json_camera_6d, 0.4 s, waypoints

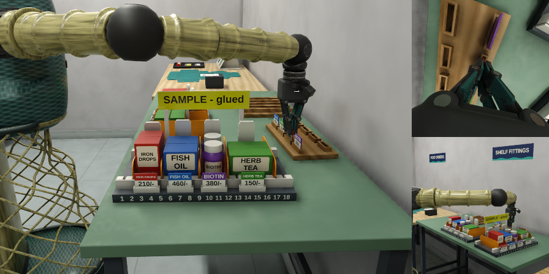R 258 -29 1046, 1 94 33, -99 5 -9, 2. Base. Camera 384, -1 -94 -33
{"arm": {"position": [0.258, -0.029, 1.046], "rotation": [0.105, 0.330, -0.938, -0.994, 0.048, -0.095], "gripper": 0.002}, "base": [0.000, 0.000, 0.000]}

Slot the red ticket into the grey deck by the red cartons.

{"arm": {"position": [0.257, -0.039, 1.043], "rotation": [0.106, 0.330, -0.938, -0.994, 0.048, -0.095], "gripper": 0.000}, "base": [0.000, 0.000, 0.000]}
